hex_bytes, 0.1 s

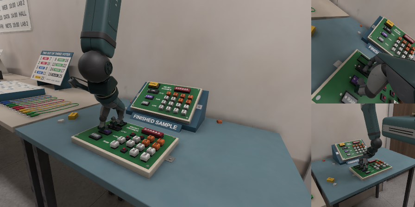R -144 245 479, -19 98 -5, 47 13 87, 12, tips 17 27 107, 18 65 105, 7 44 74. Base. Camera 272, 2 29 96, 100 -5 0

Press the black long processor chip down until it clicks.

80080581A8097FF803DD3800800800800800800800800800800800800
